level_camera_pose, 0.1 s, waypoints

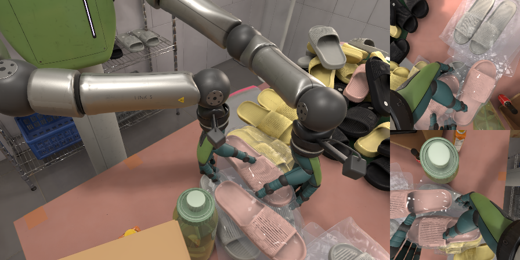R 96 478 364, 71 71 -3, -71 71 -4, 89, tips 16 -3 126, 21 102 125, 4 100 126, -12 99 122, -28 96 106. L 184 477 285, -57 80 -18, -79 -60 -14, 94, tips 15 7 124, 21 -101 125, 4 -101 126, -13 -100 122, -27 -100 104. Camera 647, 1 70 72, 100 -1 0
R524620341571571497429571496089t500500500i500500500m500500500r500500500l500500500 L546619321443580482421440486094t500500500i500500500m500500500r500500500l500500500

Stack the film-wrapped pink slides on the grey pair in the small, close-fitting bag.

R522633340572570502431572492070t500506501i500494502m500499500r499499500l500501500 L545633321444580479422440482093i500501500l500502501
